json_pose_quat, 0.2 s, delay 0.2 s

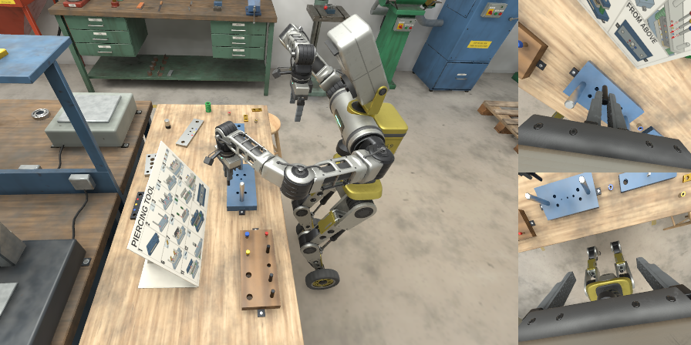R 276 -45 333, 0 0 -100, 0 -100 0, 110. L 532 115 140, 0 1 -100, 49 -87 -1, 11. Base. Camera 507 833 921, -9 -68 -73, -100 7 5
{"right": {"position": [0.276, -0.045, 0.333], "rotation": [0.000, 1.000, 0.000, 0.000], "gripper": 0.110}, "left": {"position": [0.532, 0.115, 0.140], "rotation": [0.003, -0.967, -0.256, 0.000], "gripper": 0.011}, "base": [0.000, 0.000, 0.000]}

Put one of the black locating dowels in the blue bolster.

{"left": {"position": [0.500, 0.026, 0.131], "rotation": [0.001, -0.967, -0.255, -0.001], "gripper": 0.000}}
